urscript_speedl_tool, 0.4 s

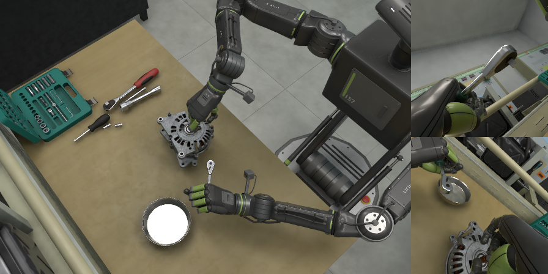R -12 1045 603, -1 100 -1, -78 -1 -63, 13, tips 18 29 107, 17 69 108, 7 43 74, -10 40 66, -21 39 60. L -66 1055 372, -94 34 -4, 34 94 -7, 0, tips 26 -67 106, 21 -44 62, 5 -40 64, -10 -36 59, -18 -33 50. Camera 1968, -1 88 47, 100 1 0

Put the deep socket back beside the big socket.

speedl(in_tool([-0.015, -0.038, 0.025, -0.01, -0.01, -0.92]), a=5) # right
rq_move(222) # right
set_thumb([0.000, -0.002, 0.002]) # right
set_index([-0.002, -0.003, 0.001]) # right
set_middle([0.000, 0.000, 0.000]) # right
set_ring([0.000, 0.000, 0.000]) # right
set_little([0.000, 0.000, 0.000]) # right
speedl(in_tool([0.000, 0.000, 0.000, 0.00, 0.00, 0.00]), a=5) # left
rq_move(255) # left
set_thumb([0.000, 0.000, 0.000]) # left
set_index([0.000, 0.000, 0.000]) # left
set_middle([0.000, 0.000, 0.000]) # left
set_ring([0.000, 0.000, 0.000]) # left
set_little([0.000, 0.000, 0.000]) # left
